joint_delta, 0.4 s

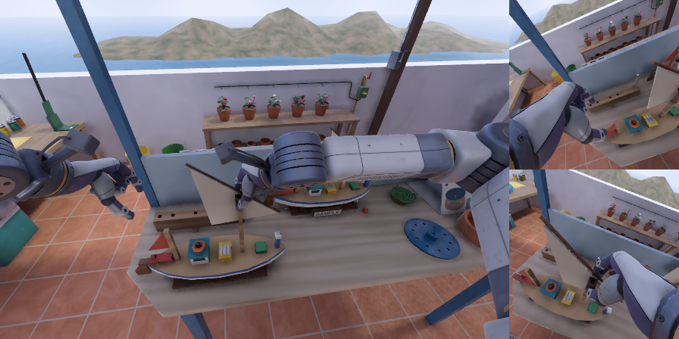R joints 98 40 -88 129 61 -75 102, 470 -23 292, 0 36 -93, 100 -1 0, 15, tips 15 30 124, 23 60 126, 7 61 125, -9 40 59, -20 37 57. L joints 64 64 -41 132 71 -85 69, 469 201 326, 3 -32 -95, -100 -5 -1, 40, tips 15 -9 124, 15 -84 125, 6 -43 74, -10 -40 66, -21 -39 60. Torso joints 766. Base. Camera 136 -12 640, 78 -11 -61, -13 -99 0

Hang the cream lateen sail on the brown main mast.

R491499495501487503504486t502516495i498490497m499492497r500500500l501500500 L500500500500500500500501t500500500i500499500m500500500r500500500l501501500 B500500500
